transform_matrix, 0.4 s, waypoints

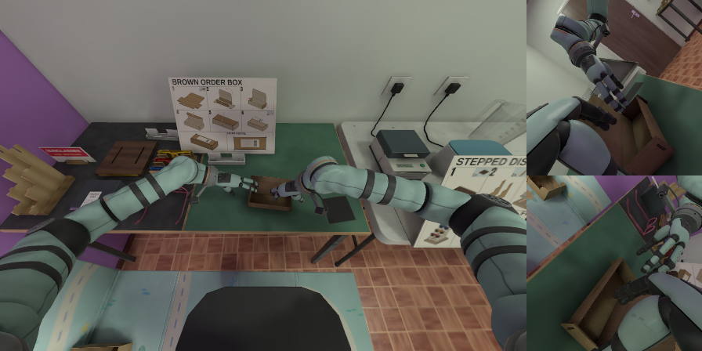R 449 -84 800, 17 -17 -97, 21 97 -14, 81, tips 13 -8 104, 18 85 106, 4 86 105. L 479 65 799, 10 -42 -90, 4 91 -42, 78, tips 13 7 104, 17 -82 106, 3 -84 105. Base. Head 0 45. Camera 153 -1 1339, 59 0 -81, 0 -100 0
right matrix: -0.964 0.206 0.169 0.449 0.177 0.969 -0.173 -0.084 -0.200 -0.137 -0.970 0.800; gripper: 0.081; thumb: 0.013 -0.008 0.104; index: 0.018 0.085 0.106; middle: 0.004 0.086 0.105
left matrix: -0.994 0.036 0.100 0.479 -0.009 0.909 -0.416 0.065 -0.105 -0.415 -0.904 0.799; gripper: 0.078; thumb: 0.013 0.007 0.104; index: 0.017 -0.082 0.106; middle: 0.003 -0.084 0.105
base: 0.000 0.000 0.000
head: 0.001 0.786

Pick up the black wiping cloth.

right matrix: -0.798 0.597 0.085 0.416 0.583 0.800 -0.143 -0.150 -0.153 -0.065 -0.986 0.804; gripper: 0.059; thumb: 0.013 0.009 0.105; index: 0.018 0.073 0.106; middle: 0.004 0.076 0.105
left matrix: -0.924 -0.353 0.150 0.464 -0.383 0.870 -0.310 0.144 -0.021 -0.344 -0.939 0.806; gripper: 0.043; thumb: 0.013 -0.013 0.105; index: 0.017 -0.065 0.105; middle: 0.003 -0.065 0.106
